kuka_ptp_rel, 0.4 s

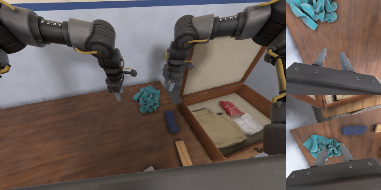R joints 118 25 -115 104 -71 22 67, 521 -198 323, 0 1 -100, -98 -18 0, 44. L joints 116 11 -108 106 -71 21 84, 480 80 323, 0 0 -100, -98 18 0, 44. Torso joints 678. Base. Head -6 49. Camera 128 -8 711, 66 -7 -75, -10 -100 0

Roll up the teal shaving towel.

R: PTP_REL {A1 -1.61, A2 -0.50, A3 0.16, A4 -3.59, A5 0.76, A6 -0.07, A7 1.11}
L: PTP_REL {A1 -0.93, A2 -0.18, A3 -0.97, A4 -1.30, A5 0.43, A6 -0.67, A7 -2.74}
